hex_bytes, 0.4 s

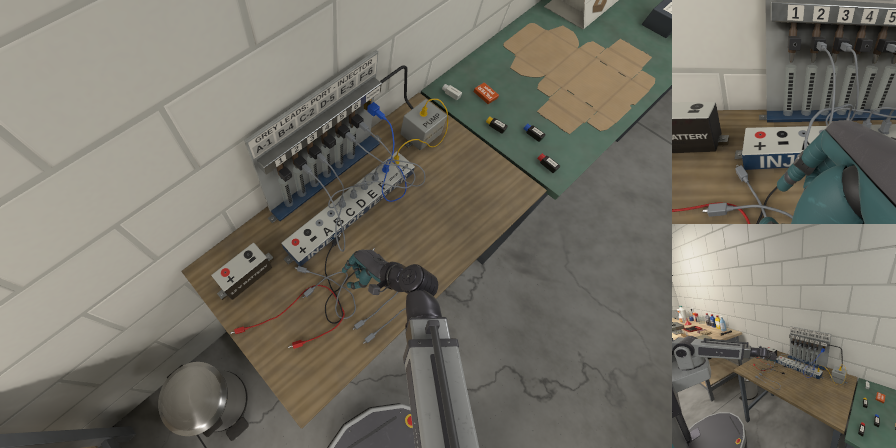R 14 1027 330, -54 82 -18, -31 0 95, 11, tips 15 26 122, 15 69 123, 6 36 86, -9 31 78, -18 32 70. Base. Camera 1949, -2 90 43, 100 2 0

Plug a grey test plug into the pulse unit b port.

54F4939B89C383B52BE16800800800800800800800800800800800800800800800800800800
